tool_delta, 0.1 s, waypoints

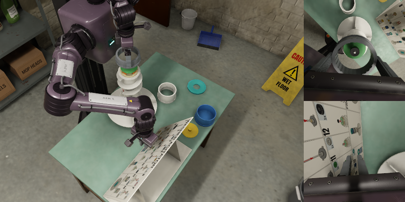R -11 1042 497, 0 100 0, -78 0 62, 15. L -88 789 808, 0 100 0, 13 0 -99, 105. Base. Camera 1915, 2 82 58, 100 -2 0

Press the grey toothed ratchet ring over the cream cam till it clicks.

R500500500500500500500 L500500523500499498492 B500500500
